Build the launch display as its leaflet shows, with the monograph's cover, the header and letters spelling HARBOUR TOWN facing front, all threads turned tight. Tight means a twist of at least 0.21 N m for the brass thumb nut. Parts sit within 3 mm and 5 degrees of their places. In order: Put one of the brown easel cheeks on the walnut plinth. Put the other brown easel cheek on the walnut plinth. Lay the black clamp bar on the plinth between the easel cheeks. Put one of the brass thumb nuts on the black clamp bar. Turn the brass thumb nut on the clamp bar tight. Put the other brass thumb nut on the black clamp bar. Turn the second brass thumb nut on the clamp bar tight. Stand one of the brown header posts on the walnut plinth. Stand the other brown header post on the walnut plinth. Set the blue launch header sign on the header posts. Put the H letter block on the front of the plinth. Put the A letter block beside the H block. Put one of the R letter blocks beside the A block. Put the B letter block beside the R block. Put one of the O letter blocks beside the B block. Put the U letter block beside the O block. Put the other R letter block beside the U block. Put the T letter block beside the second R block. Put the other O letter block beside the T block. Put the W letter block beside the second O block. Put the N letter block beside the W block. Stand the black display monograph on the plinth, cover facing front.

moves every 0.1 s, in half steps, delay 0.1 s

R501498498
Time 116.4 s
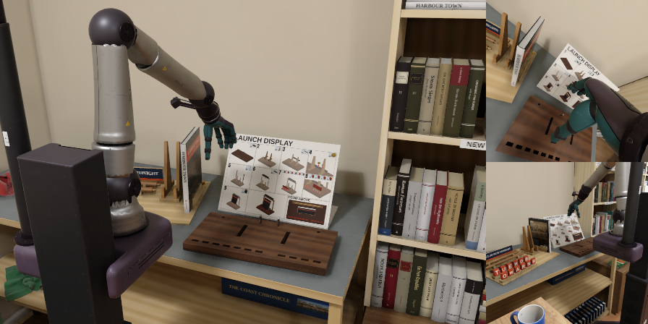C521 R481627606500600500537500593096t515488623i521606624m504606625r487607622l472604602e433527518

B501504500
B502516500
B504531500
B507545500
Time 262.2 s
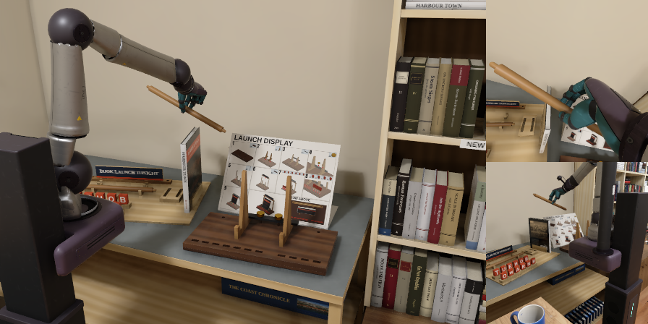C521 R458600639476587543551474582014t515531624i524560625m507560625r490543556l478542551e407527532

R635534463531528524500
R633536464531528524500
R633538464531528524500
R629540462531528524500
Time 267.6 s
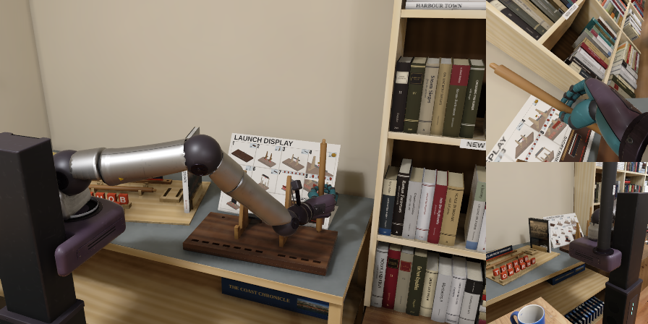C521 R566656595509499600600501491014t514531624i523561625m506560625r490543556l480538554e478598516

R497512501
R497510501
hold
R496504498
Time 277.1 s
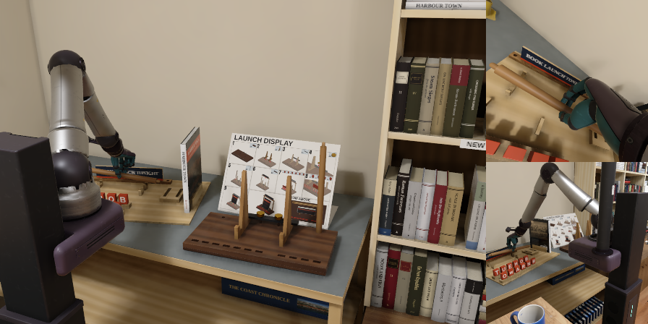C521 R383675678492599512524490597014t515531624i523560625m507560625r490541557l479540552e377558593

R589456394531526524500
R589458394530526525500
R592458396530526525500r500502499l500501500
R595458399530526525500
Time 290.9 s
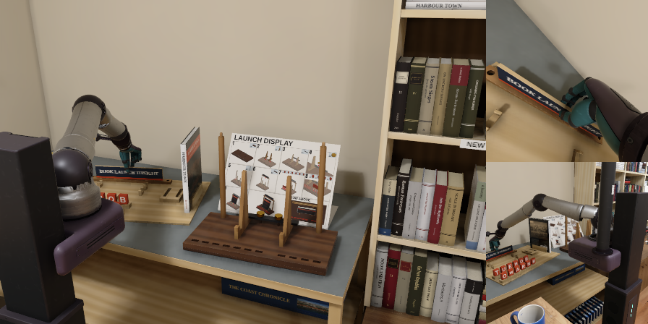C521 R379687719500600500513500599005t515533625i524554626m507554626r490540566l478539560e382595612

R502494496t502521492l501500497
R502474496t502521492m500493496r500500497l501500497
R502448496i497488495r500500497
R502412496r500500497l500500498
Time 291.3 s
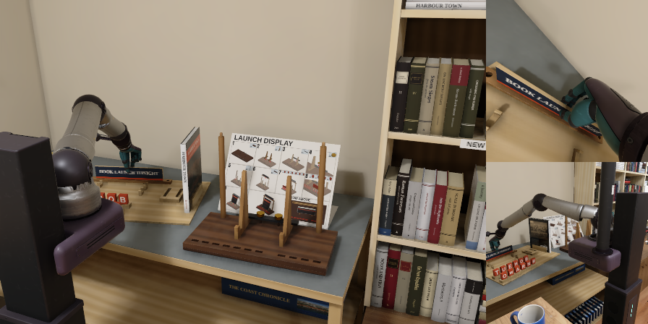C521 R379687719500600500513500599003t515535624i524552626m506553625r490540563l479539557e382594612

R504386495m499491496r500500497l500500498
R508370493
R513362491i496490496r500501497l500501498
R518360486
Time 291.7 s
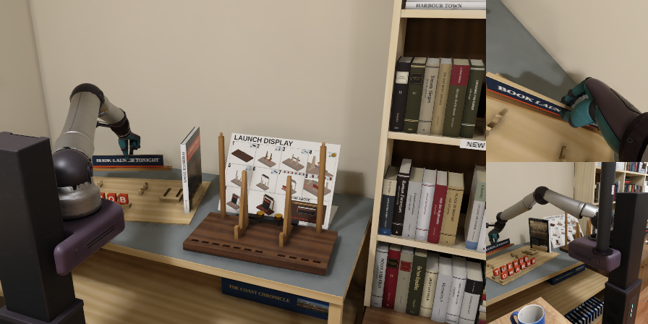C521 R380670719500600501513499599002t514535624i525551626m507554625r491540559l479540554e383584609

R524358483
R532360475t504520493i497489496m498491495r499501499l500501498
R541364471498502499500
R550368464
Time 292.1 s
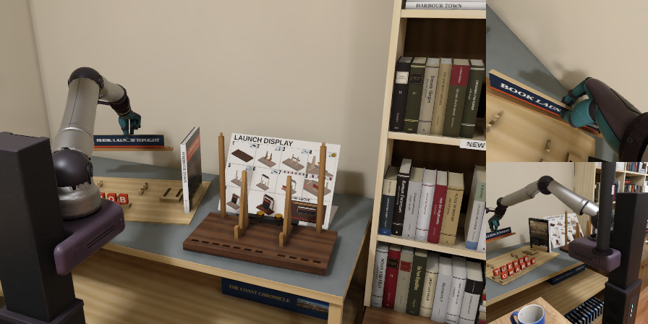C521 R383647717500600501512499599003t514535624i524552626m507554625r490541557l479541552e385570603

R560374458i497488495r500501499
R570382451500502500500
R580392445e548436446
R587402440499502502500
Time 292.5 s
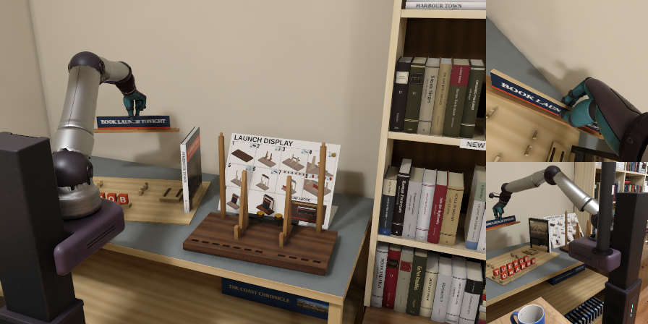C521 R392626711500600500514500599002t515535624i525551626m506554625r490542556l478541551e390558595

R596412435
R603424429500502500500
R606436427500502500500
R612446425
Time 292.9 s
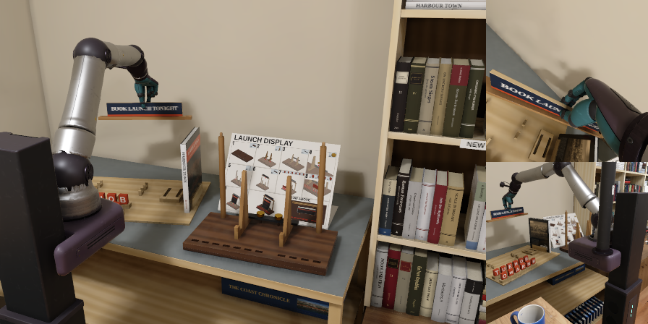C521 R408611701500600500515500599002t515535624i525551626m506554625r490542556l478541551e399548585

R614452424500502500500
R617456423500504500500t505521492r500501500
R615456422
R613458421500504500500
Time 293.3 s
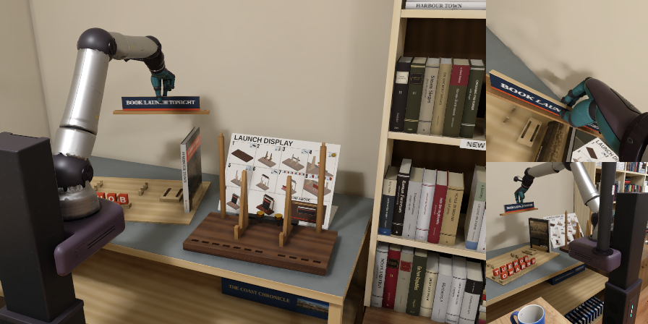C521 R427603689500600501516499599002t515535624i525551626m506554625r490542556l478541551e406541574

R616460420498504499500
R616462420497504501500
R616464420500504500500
R617466419500506500500
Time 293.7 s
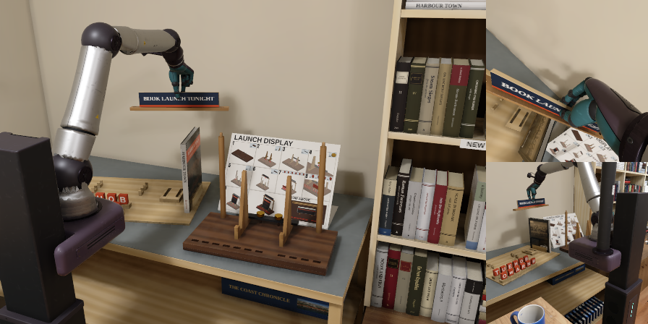C521 R446596676500600500519500598002t515535624i525552626m506554625r490543556l478541551e412537566

R617470419500506500500
R616476416500508500500
R616482416500508500500
R613488412498508499500
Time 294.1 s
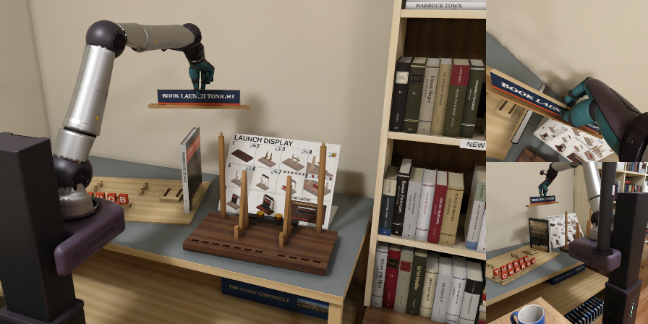C521 R466592663500600500522500598002t515535624i525552626m506554625r490543556l478541551e417535559

R610492409498508499500
R609494406
R608496403500506500500
R605496402500506500500
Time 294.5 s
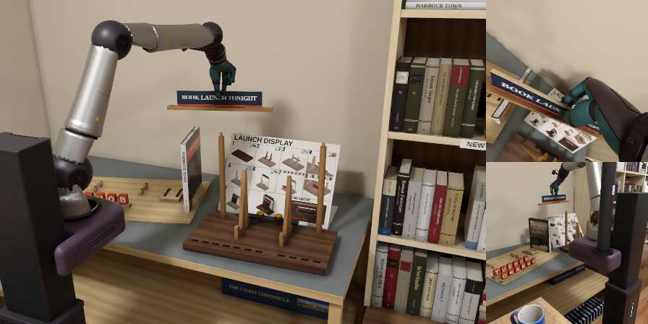C521 R485590648500600500526500596002t515535624i525552626m506554625r490543556l478541551e422535554

R603498401500506500500
R601500400
R601502400500504500500
R601508400500504500500
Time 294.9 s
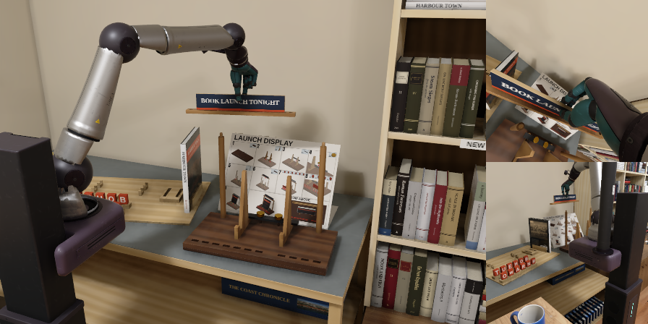C521 R503590632500600500529500596002t515535624i525552626m506554625r490543556l478541551e428537550

R598512403500504500500
R585524415
R570534429500502500500
R544544455
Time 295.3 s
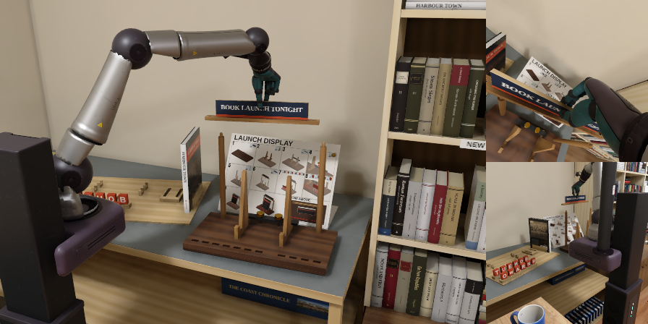C521 R520593616500600500531500595002t515535624i525552626m506554625r490543556l478541551e437540546

R521548475
R504536491
hold
hold
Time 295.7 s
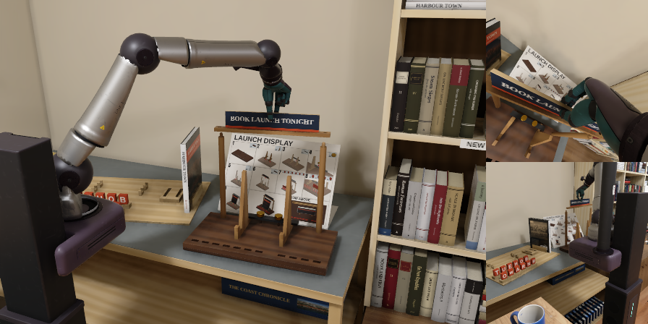C521 R526600610500600500532500595002t515535624i525552626m506554625r490543556l478541551e441542545

hold
hold
Rt506521492i496487495m500492496
R496498498
R494498499
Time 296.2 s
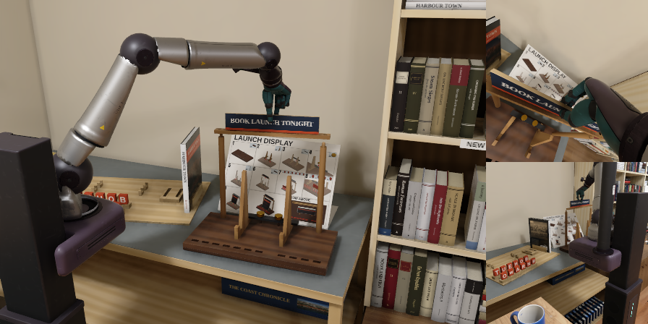C521 R526601610500600500532500595003t516535624i525552626m506554625r490543556l478541551e441542545

hold
hold
hold
hold
R496498498i495490496l501499502
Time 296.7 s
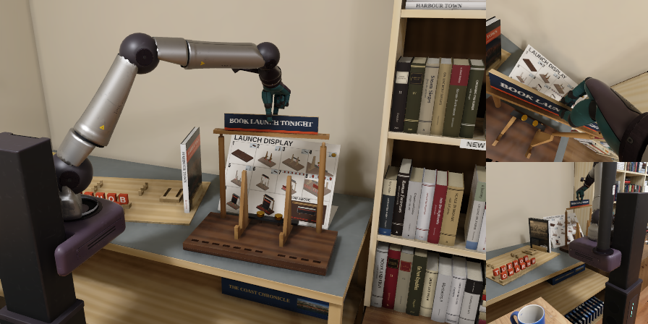C521 R525601610500600500532500595002t516535624i526551626m507554625r490543556l478541551e441542545

hold
Rl501499502
Rt504521492i497488495l501499501
hold
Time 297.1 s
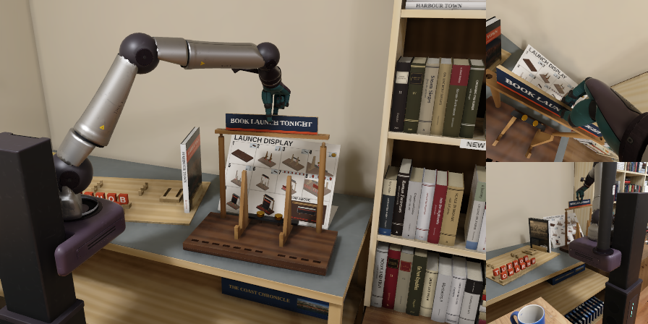C521 R525601610500600500532500595003t517536624i524553627m507553625r490543557l479540552e441542545

Rt503520492l501499501
hold
hold
hold
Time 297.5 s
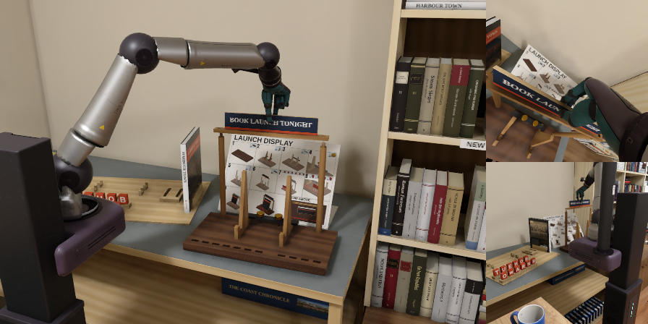C521 R525601610500600500532500595002t516535624i526552626m507554625r490543557l479539553e441542545

R498502499508508497500
R500504500515512496500
R498504499515512496500
hold
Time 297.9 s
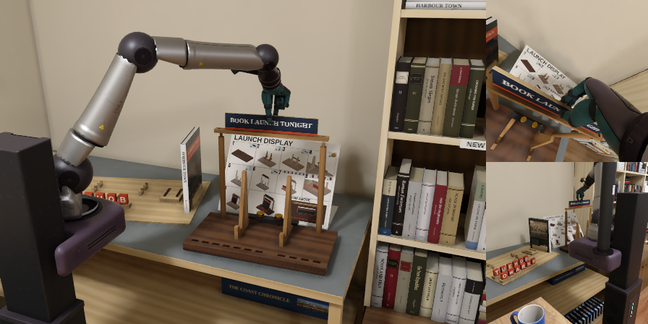C521 R525602611501600504535496594002t516535624i526552626m507554625r490543557l479539553e440541544

hold
hold
R498498499
hold
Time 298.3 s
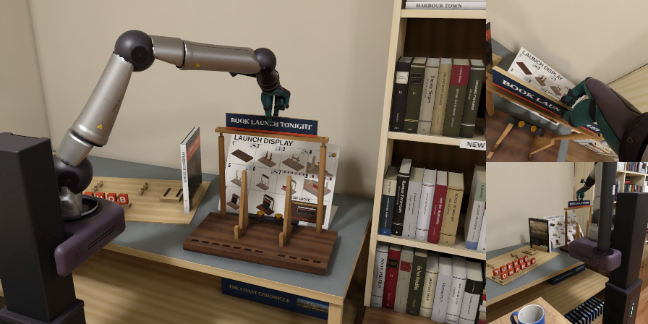C521 R526602611502600507537492592002t516535624i526552626m507554625r490543557l479539553e439540542

R498496499501500498500
R499498497501502498500
R499500497502502496500
R499504497
R496506498
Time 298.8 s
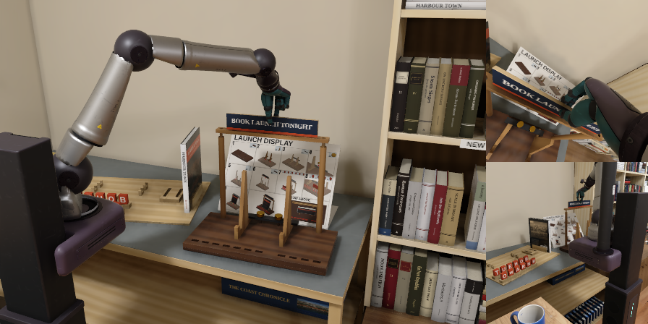C521 R526603611503600508538492592002t516535624i526552626m507554625r490543557l479539553e438540542

R496508498
R496510498
R496512498
R498512499
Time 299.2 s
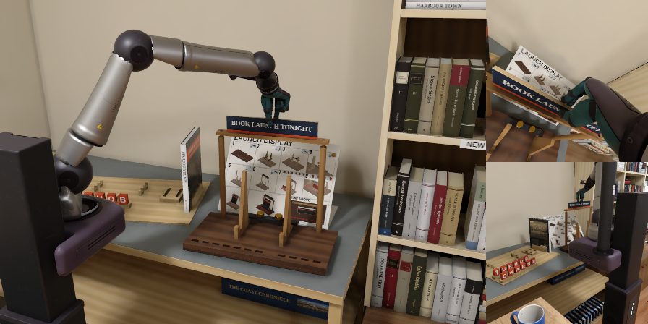C521 R526605611504600508538491592002t516535624i526552626m507554625r490543557l479539553e438540542

R498512499
R498510499
hold
hold
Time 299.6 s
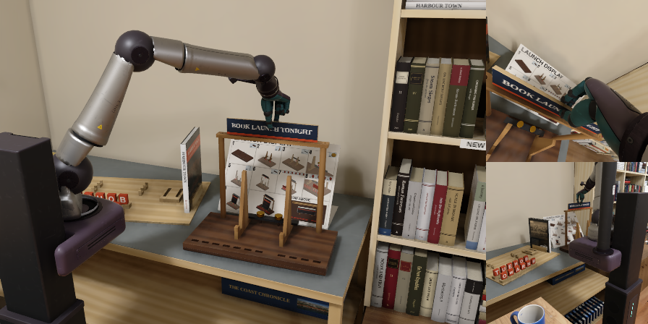C521 R526607611504600508538491592002t516535624i526552626m507554625r490543557l479539553e439540542

R496498498
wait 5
Rt502511496i498494498m499496498l500499501
R499496497t500501500i500499500m500499500l500500501
Rt500498500i500502500m500502500l500501500
R499492497t500496500i501506501m500504500l500501500
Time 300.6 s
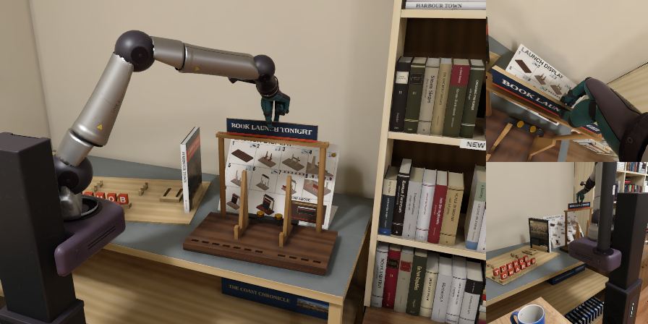C521 R526607611504600508538491592005t516534624i527553627m506554626r490543557l479539554e439540542

R496474498t500492500i499513499m500510500r500499502l500500501
R496452500t500485500i499523498m500515500
R486438502t499491500i499517499r500498506l500500502
R472436509499498502500t499497500i499508499
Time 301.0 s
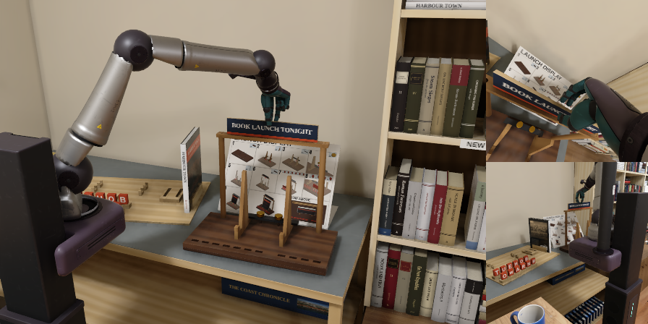C521 R526602611504600508538491592029t516523625i525568626m507567625r490542558l478539555e438540542

R444448520501494503500i499499500m500502500l500500502
R414464532501490503500t500502500r500500503
R389482542501488503500l501500502
R374496546501488503500r500500502
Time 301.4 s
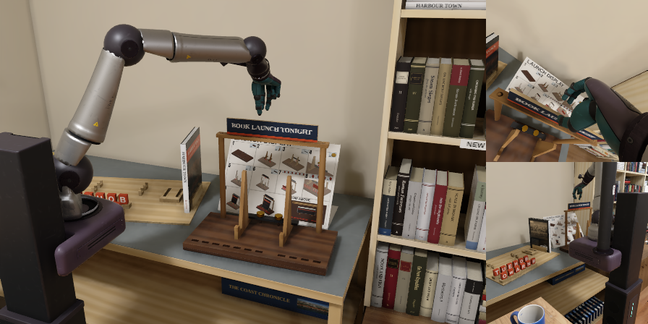C521 R516594615502600509535491593033t515523624i524571625m507570625r490541564l478539557e433537542

R369510546501488503500r500500502l501500502
R369524546500488504500l500500502
R371536542500490504500
R374546541499490502500
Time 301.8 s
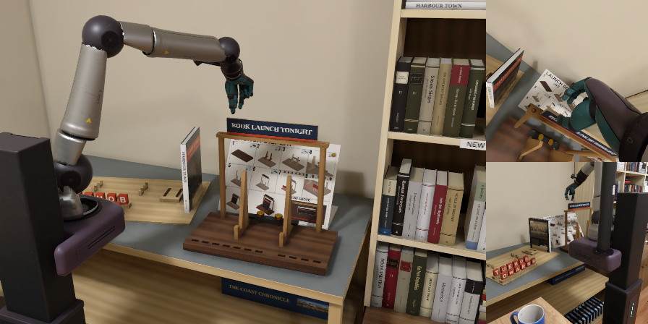C521 R494596623500600509528491596032t515523624i524570625m507570625r490541566l479539559e421532540

R375552538499490502500
R378558537499492502500
R382564534499492502500
R382568534497492501500
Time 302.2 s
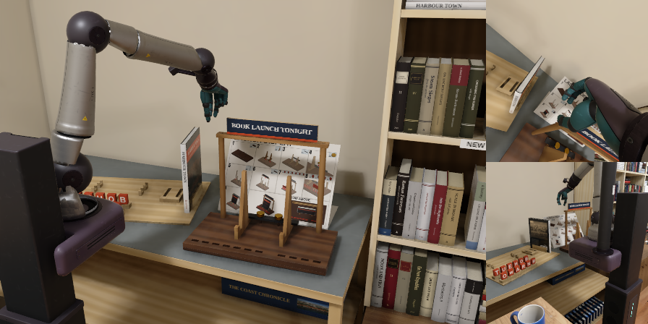C521 R474605630498600508524492597032t515523624i524570625m507570625r490541566l479539559e413529539

R382570532
R382570532498494499500
R382572532498494499500
R383570531498494499500
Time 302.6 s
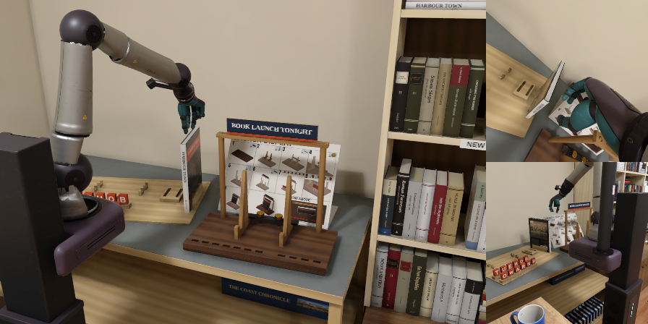C521 R454618636498600507520494598032t515523624i524570625m507570625r490541566l479539559e409528539

R383572531497494501500
R383570531
R382570530498496499500
R382570530498496499500
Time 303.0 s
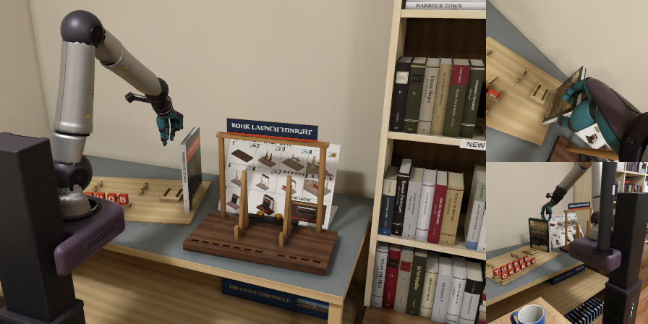C521 R434630641498600505517495598032t515523624i524570625m507570625r490541566l479539559e408529543

R382570530498496499500
R382570530
R380568529498498499500
R380566529498498499500
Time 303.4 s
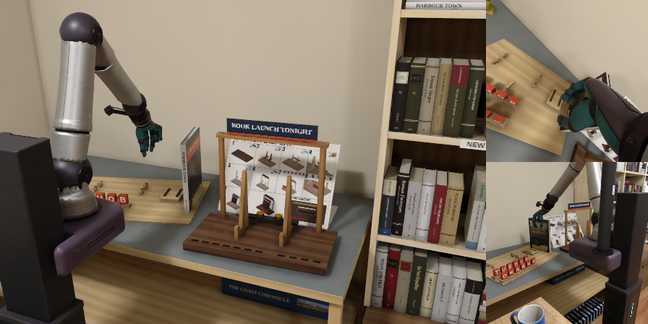C521 R414642647498600504515497599032t515523624i524570625m507570625r490541566l479539559e404530553

R380568529498498499500
R381568527498498499500
R382570528499498497500
R382572528499498497500
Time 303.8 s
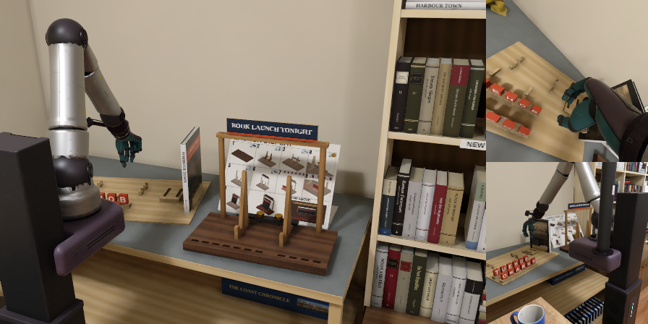C521 R394654652498600502514498599032t515523624i524570625m507570625r490541566l479539559e390535565

R386576525
R390580525498498499500
R403588522
R418590518498500499500
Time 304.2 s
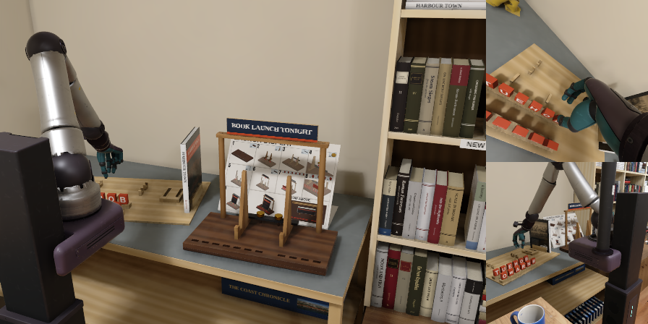C521 R375667657499600501513499599032t515523624i524570625m507570625r490541566l479539559e371543575

R444584511
R469572505
R489546499
hold
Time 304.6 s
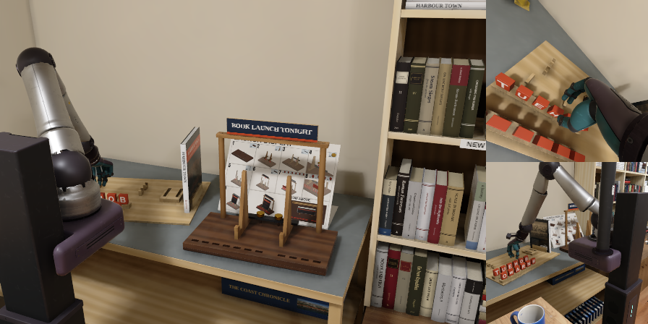C521 R365681659500600500514500599032t515523624i524570625m507570625r490541566l479539559e359555583

hold
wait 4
R504498497
hold
R504498497
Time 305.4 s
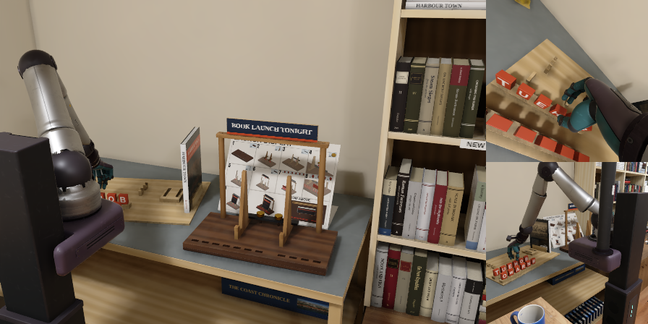C521 R365683659500600500514500599032t515523624i524570625m507570625r490541566l479539559e359556585

hold
hold
R501514498500498500500t500505500i500495500m500495500
R501530498501498498500
R501538498t500505500i500495500m500495500
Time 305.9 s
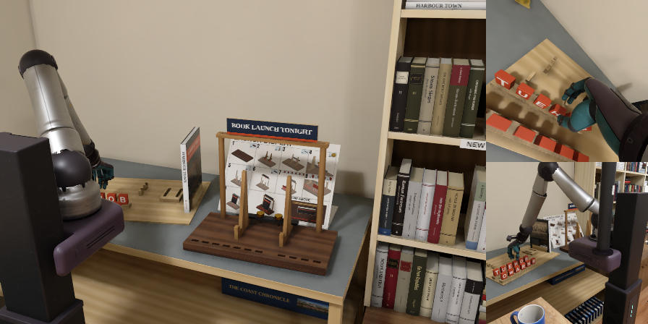C521 R366683659500600500513500599031t515524624i524569625m507570625r490541566l479539559e360557585

R501532498t500505500i500495500m500495500
R502520496t500504500i500495500m500495500
Rt500504500i500495500m500495500
Rt500504500i499494500m500495500
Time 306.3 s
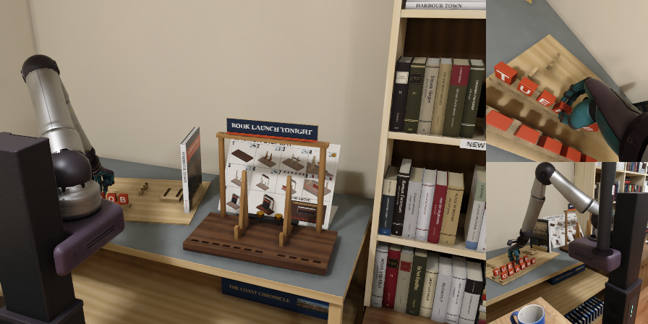C521 R366689659501600500513500599017t515530624i524563626m507563625r490541566l479539559e359561588

Rt500505500i499494500m500495500
Rt500504499i499498499m500498499
R501496498t501512496i499495497m499496497r500500498l500500498
R501478498t502519493i498492496m499493496r500500497l501500497
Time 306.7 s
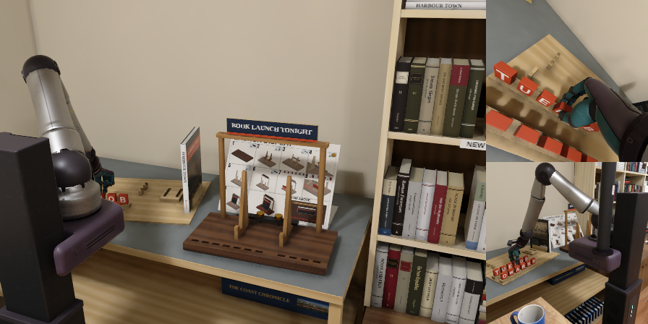C521 R366689659501600501513499599013t515531625i524559626m507559626r490541566l479539559e359561589

R503452499t502520493i498491497m499492496
R504418495i498490497m500491496r500500497l501501497
R511396492r500500497
R521382484i499489496l500500498
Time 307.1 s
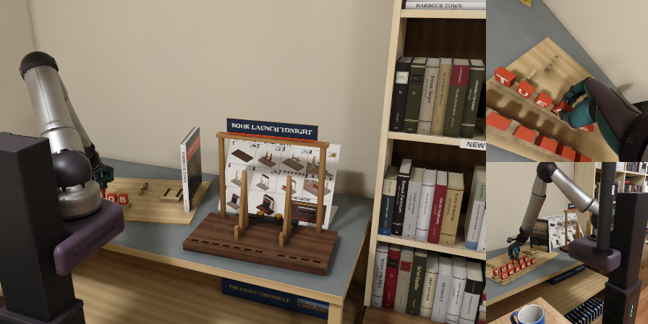C521 R366683659501600500513500599011t516534624i523560625m506559625r490541563l479539556e359557585

R539384474500502500500t501519493r500500497l500500498
R559398460
R578420449r499500497l500501498
R597450438500502500500
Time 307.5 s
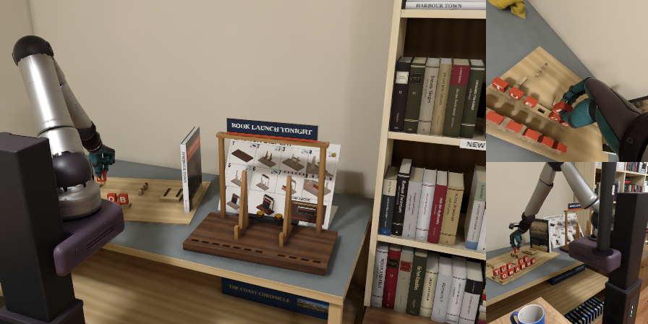C521 R371664656501600501513499599011t515534624i524559625m507559625r491541559l479540554e364544572

R606478431498504499500
R612502428r500501498l500501499
R613516426500504500500
R613524426500504500500
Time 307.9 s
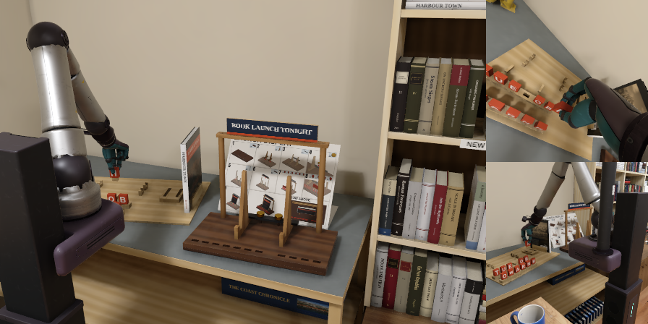C521 R388659645501600500515500599011t515534624i524559625m507559625r490541557l478541552e379536565

R611528427r500502499l500501499
R611530427499504502500
R612528425499506502500
R612526423499508502500
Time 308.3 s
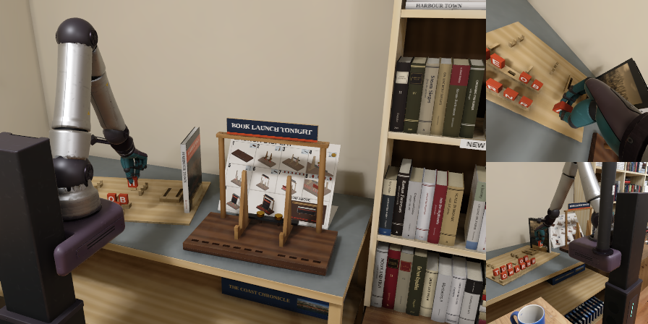C521 R407663633501600500517500599011t515534624i524559625m507559625r490543556l478542551e399534564

R613522421500508500500
R611518420500510500500
R610514418500512500500
R607512412500512500500
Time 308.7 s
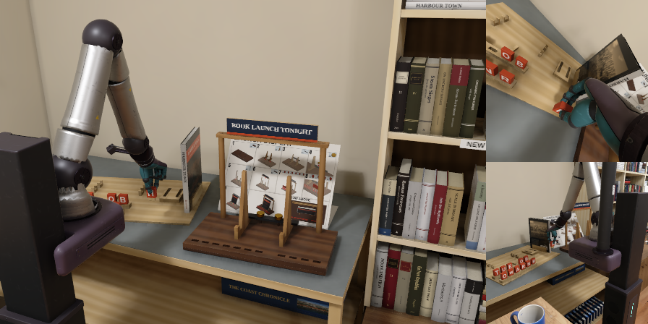C521 R426667621501600500521500598011t515534624i524559625m507559625r490543556l478542551e416535559

R602512407500510500500e585510421
R598514403500508500500e584514414
R596518402500508500500e580520407
R594522401500508500500e575526403
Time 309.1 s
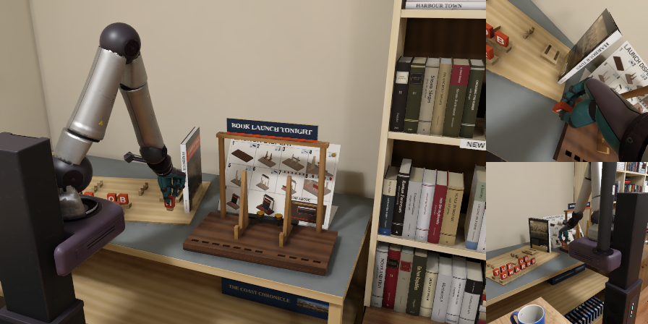C521 R443670606500600500527500596011t515534624i524559625m507559625r490543556l478542551e430537547

R591528404e572532401
R581534415500506500500e566538414
R566542427e562542436
R544548450e552540474
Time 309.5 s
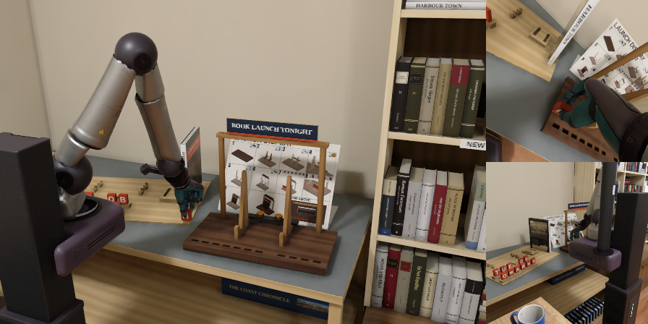C521 R459674590500600500531500595011t515534624i524559625m507559625r490543556l478542551e443542531

R525550472
R508536488
hold
hold
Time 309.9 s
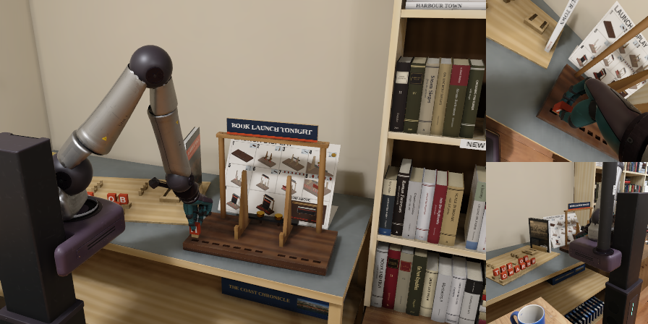C521 R464682584500600500532500595011t515534624i524559625m507559625r490543556l478542551e451548528

R498500499
hold
Rt503519493i498491497
hold
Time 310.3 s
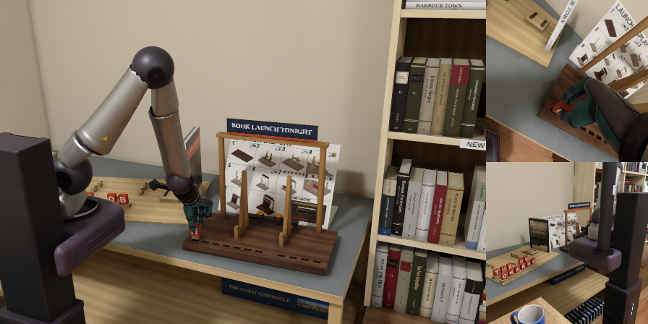C521 R465683584500600500532500595011t515534624i524559625m507559625r490543556l478542551e451548529

hold
R496498500
hold
hold
